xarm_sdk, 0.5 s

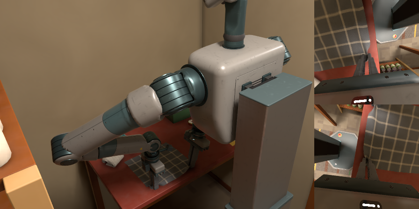R 284 -14 15, 3 23 -97, 100 3 3, 8. L 284 208 13, 2 0 -100, -100 4 -2, 12. Base. Camera -520 660 980, 73 -46 -50, -56 -82 -7
right.set_servo_cartesian([284.4, -14.4, 15.3, 178.1, -13.3, 92.0])
right.set_gripper_position(56)
left.set_servo_cartesian([283.5, 207.7, 13.0, -178.6, 0.0, -92.4])
left.set_gripper_position(78)
base.move(0.0, 0.0, 0.0)

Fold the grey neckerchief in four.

right.set_servo_cartesian([287.4, -14.7, 12.8, 178.1, -13.1, 91.7])
right.set_gripper_position(61)
left.set_servo_cartesian([286.8, 208.3, 11.3, -178.6, 0.0, -92.3])
left.set_gripper_position(63)
